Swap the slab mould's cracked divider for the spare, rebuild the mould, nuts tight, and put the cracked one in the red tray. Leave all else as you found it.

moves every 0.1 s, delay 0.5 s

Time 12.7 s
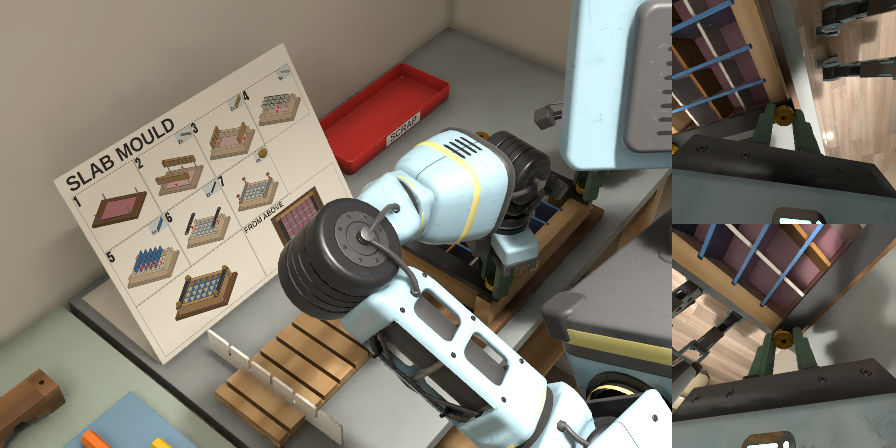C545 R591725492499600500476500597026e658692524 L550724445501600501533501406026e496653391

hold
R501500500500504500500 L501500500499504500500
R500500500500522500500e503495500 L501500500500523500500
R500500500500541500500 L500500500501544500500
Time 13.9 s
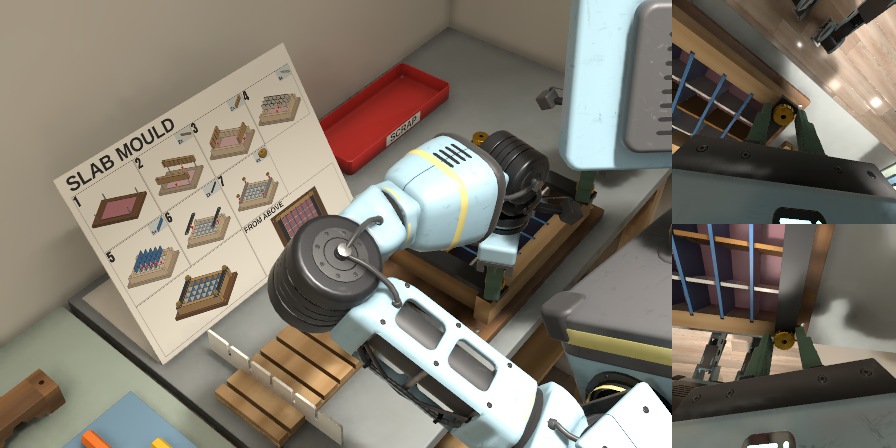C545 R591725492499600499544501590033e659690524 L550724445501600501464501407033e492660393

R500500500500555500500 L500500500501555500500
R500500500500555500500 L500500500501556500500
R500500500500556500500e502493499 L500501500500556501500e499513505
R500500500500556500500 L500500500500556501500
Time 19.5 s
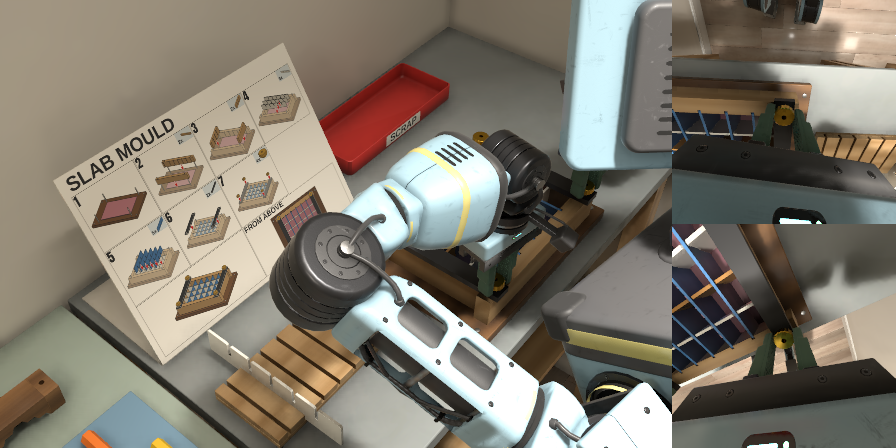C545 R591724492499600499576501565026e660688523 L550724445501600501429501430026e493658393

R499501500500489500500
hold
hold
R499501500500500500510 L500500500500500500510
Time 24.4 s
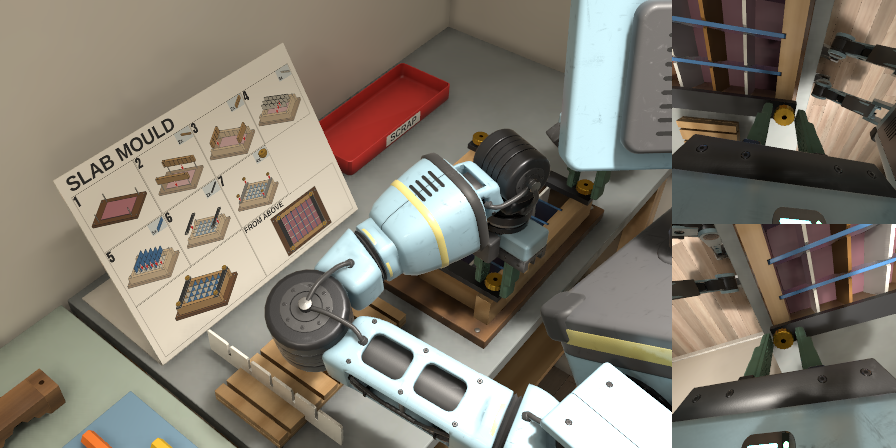C545 R591724492499600499430500571033e664671519 L550724445501600501569500427033e488689402

R500500500500479501500 L500500500500477500500
R500500500501458500500 L500500500500457500500e499482495
R499500500501448500500 L500500500500447500500e500474492
R499500500500445500500 L500500500500444500500
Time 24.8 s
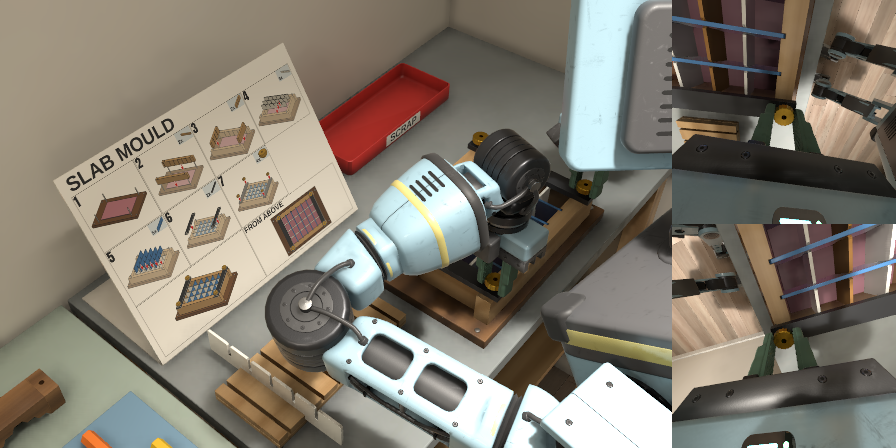C545 R591724492499600499429500571026e664671519 L550724445501600501569500427026e488689402

R500500500500444500500e499507502 L500500500499444500500e500485496
R500500500500444500500 L500500500499445500500
R500500500500444500500 L500500500499444500500
R500500500500445500500e499506501 L499500500500444500500e501487496
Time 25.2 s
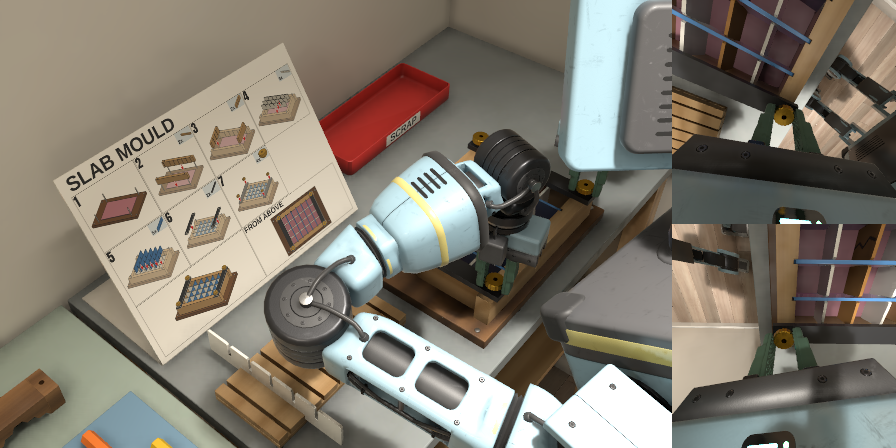C545 R591724492499600499407499537026e664673520 L550724445501600501593499462026e488686401

R500500500500445500500 L499500500500444500500
R500500500500444500500 L499500500500444500500e502485495
R500500500500445500500 L499500500500445499500
R500500500500446500500e499505501 L499500500499446499500e501493497
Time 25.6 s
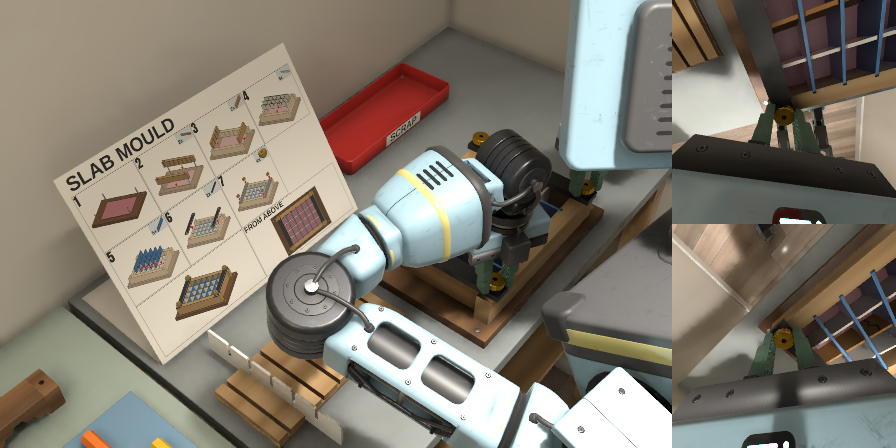C545 R591724492499600500410499456026e663676521 L550724445501600501590499543026e488679399

R500500500500445500500 L499500500499446500500
R500500500500445500500 L499500500499445500500
R500500500500445500500e498506501 L499500500499444500500
R500500500500444500500 L499500500499444500500
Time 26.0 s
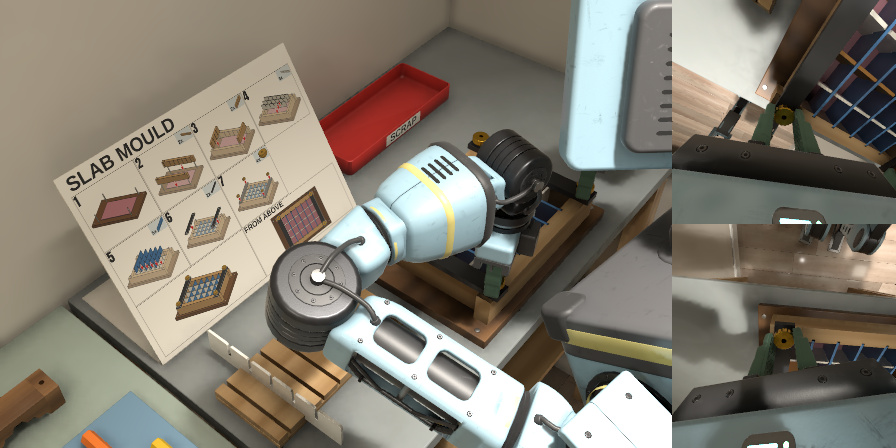C545 R591724492499600500471499404026e662679522 L550724445500600501529499596026e489673397

R500500500500444500500 L499500500499444500500e505484496
R500500500500444500500 L499500500499444500500
R500500500500444500500e499505501 L499500500499445500500
R500500500500445500500 L499500500499445500500
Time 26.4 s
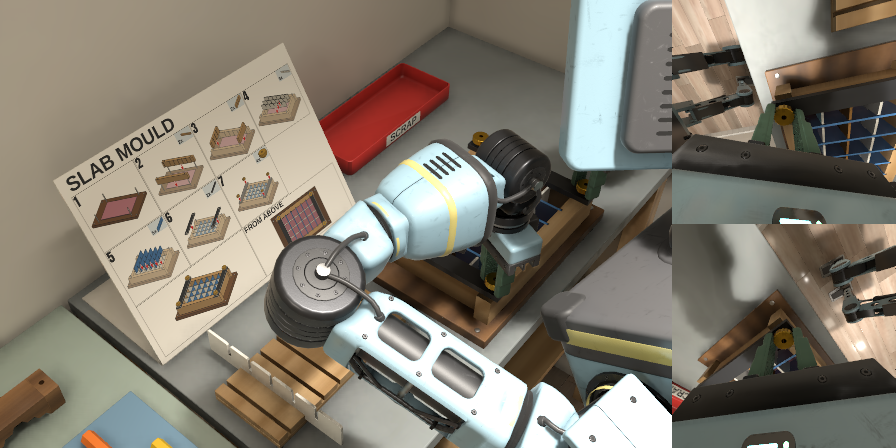C545 R591724492499600499550500413026e661682522 L550724445501600501451500587026e489670396

R500500500500445500500 L500500500499445499500e507482495
R500500500500444500500 L500500500499444499500
R499500500500444500500 L500499500499444499500
R499500500500444500500e499504501 L500499500499444499500
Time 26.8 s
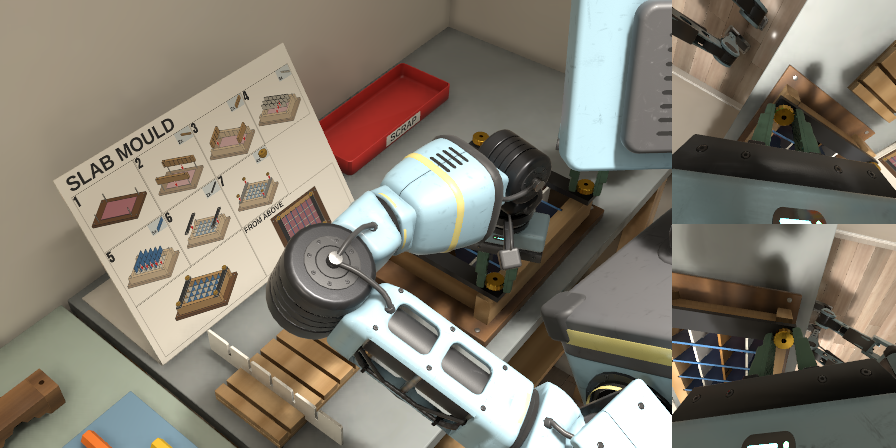C545 R591724492499600499598501479026e661685523 L550724445501600502402500522026e491663394

R499500500500444500500 L500499500499444500500
R499500500500444500500 L500499500499444500500e513479495
R499500500500446500500 L500499500499445500500
R499501500500449500500 L500499500499447500500
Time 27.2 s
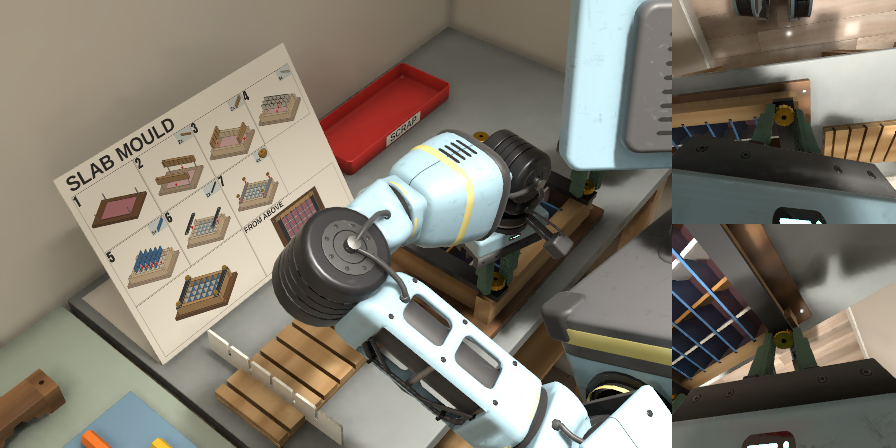C545 R591724492499600499582501557026e660688523 L550724445501600501418501443026e494656392

R499501500500466500500 L500499500499465500500
hold
R499501500500498500500 L500499500500498500500
hold
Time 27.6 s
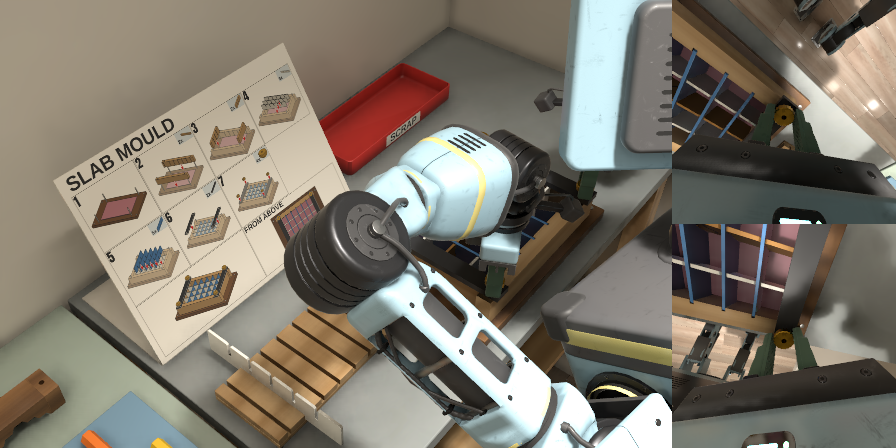C545 R591724492499600499514501599026e659690524 L550724445501600501486501401026e498649390

hold
R499501500500500500510 L500499500500500500510
R499501500500500500507 L500499500500500500507
hold
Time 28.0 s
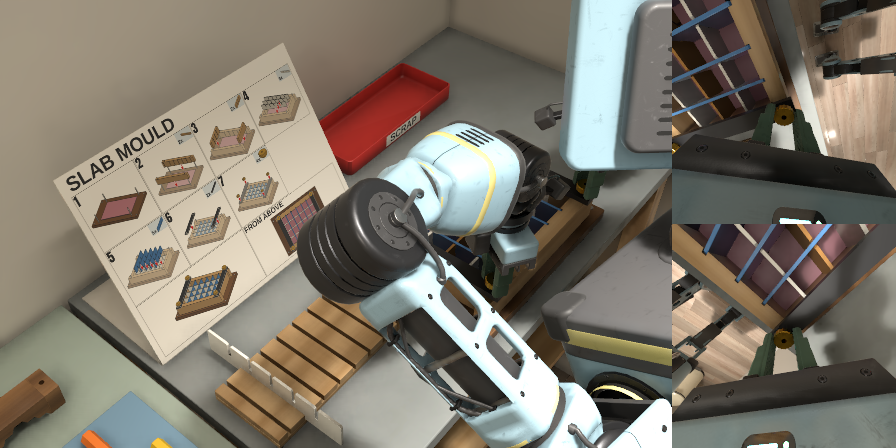C545 R591724492499600499474500597026e658693524 L550724445501600501527501404026e502644389

R500500500
R501500500500503500500 L500501500500502500500
R500500500500520500500e503495500 L500501500500521500500e484523506
R500500500500540500500 L500500500500542500500e470547512
R499499500500551500500e506483499 L499501500500552500500
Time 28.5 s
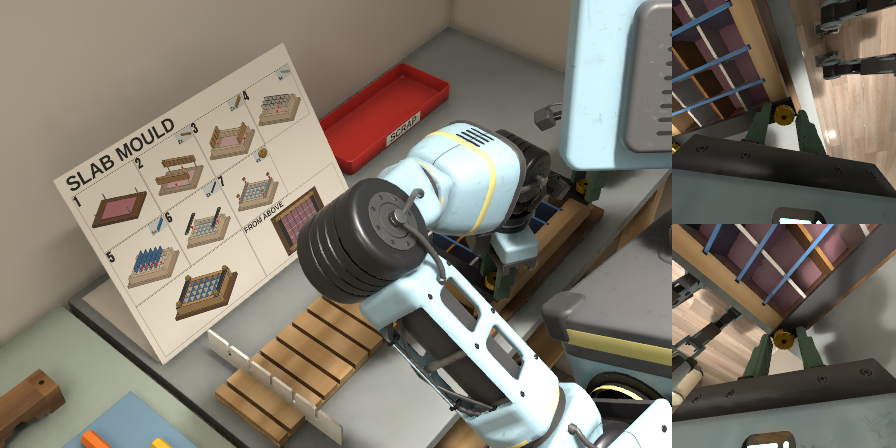C545 R591724492499600500473500596033e658693524 L550724445501600501527501404033e502644389

R500500500500554500500 L499501500501554500500e487527507
R501499500500556500500e505487498 L501500500501556500500
R501500500500556500500 L500500500500556500500
R500500500500555500500 L499500500501555501500
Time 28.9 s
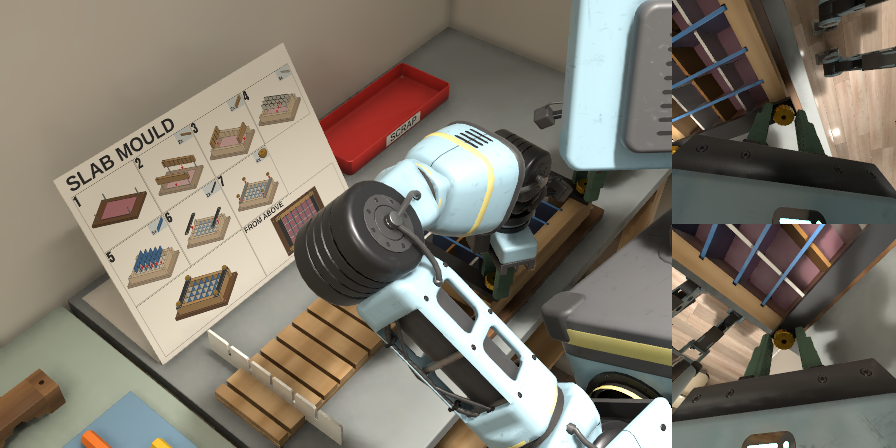C545 R591724492499600499485500599033e658692524 L550724445501600501515501401033e499648390

R500500500500556500500e502493499 L500500500501555501500e496513504
R500500500500556500500 L500500500500556500500
R500500500500556500500 L501500500500556500500
R500500500500555500500e502493499 L500501500501555500500e497512503
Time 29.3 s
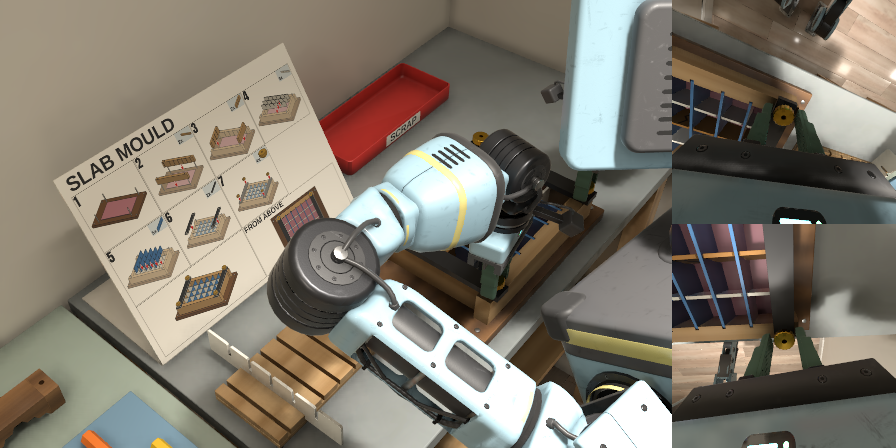C545 R591724492499600499560501580033e660686523 L550724445501600501439502421033e492662394

R500500501500554500500 L500500500501554500500e499504501
R500500500500554500500 L500500500500554500500
R500500500500555500500e501493498 L500500500500555500500e499508503
R500500500500556500500 L500500500500556500500
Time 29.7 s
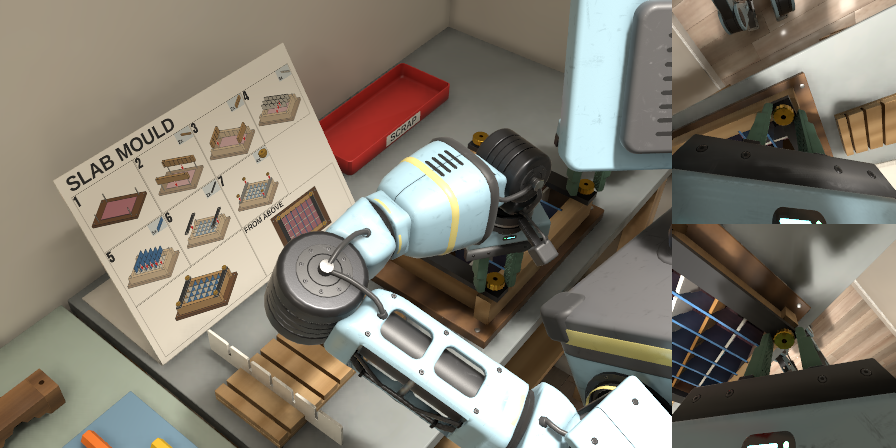C545 R591724492499600499598501520033e661683523 L550724445501600501402501480033e490669396

R500500500500555500500 L500500500501555500500
R500500500500555500500e501492498 L500500500501556500500
R500500500500556500500 L500500500501556500500
R500499500500555500500 L500500500501554501500
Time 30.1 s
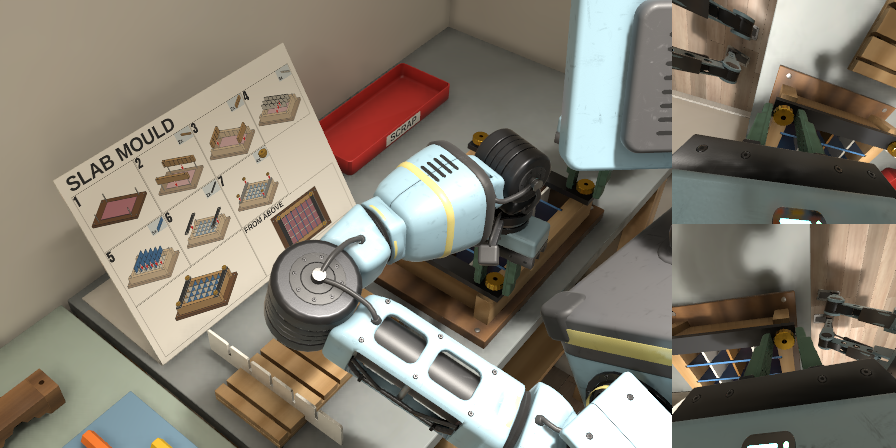C545 R591724492499600499582501443033e662681522 L550724445501600501418500558033e489673397

R500500500499554500500 L500501500500554501500e499509503
R500500500499554500500 L500500500500554500500
R500500500500554500500 L500500500500554500500
R500500500500555500500 L500500500500555500500
